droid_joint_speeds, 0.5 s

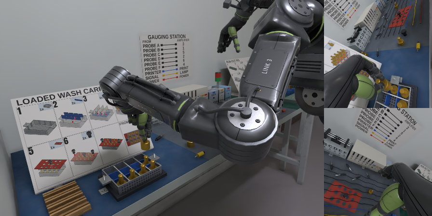R joints 111 11 -86 106 -105 95 -86, 424 51 363, 0 0 -100, 100 0 0, 96, tips 15 -12 123, 21 106 124, 4 106 125, -13 107 122, -28 104 102. L joints -39 44 59 102 94 -85 -60, 244 524 131, 6 -5 -100, -82 57 -8, 4, tips 16 -38 123, 24 -55 125, 6 -60 125, -10 -43 56, -22 -42 51. Torso joints 471. Base. Camera -326 694 394, 89 -36 -29, -40 -92 -6

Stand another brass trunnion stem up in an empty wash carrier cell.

[0.00, 0.00, 0.00, 0.00, 0.00, 0.00, 0.00, 0.00, 0.000, 0.000, 0.000, 0.000, 0.000, 0.000, 0.000, 0.000, 0.000, 0.000, 0.000, 0.000, 0.000, 0.000, 0.000, 0.08, -0.05, -0.09, -0.31, -0.08, 0.11, -0.20, 1.00, 0.000, 0.000, 0.000, 0.000, 0.000, 0.000, 0.000, 0.000, 0.000, 0.000, 0.000, 0.000, 0.000, 0.000, 0.000, 0.000, 0.000, 0.000, 0.000]
